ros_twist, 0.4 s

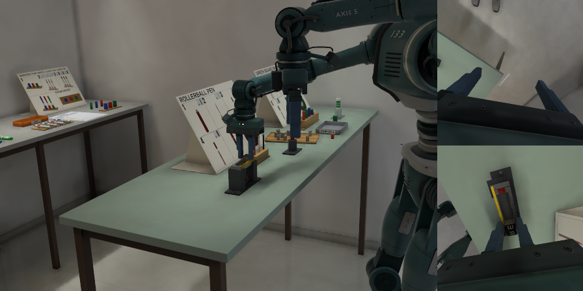R 536 -70 97, 0 1 -100, 91 -41 0, 26. L 419 407 306, 0 0 -100, 0 100 0, 110. Base. Camera 487 1412 543, 9 -96 -27, -100 -8 -4

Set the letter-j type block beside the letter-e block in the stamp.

right_twist: {linear: {x: -0.006, y: -0.039, z: 0.046}, angular: {x: 0.00, y: 0.00, z: 0.01}}
right_gripper: {position: 0.026}
left_twist: {linear: {x: 0.000, y: 0.000, z: 0.000}, angular: {x: 0.00, y: 0.00, z: 0.00}}
left_gripper: {position: 0.110}
cmd_vel: {linear: {x: 0.000, y: 0.000}, angular: {z: 0.000}}
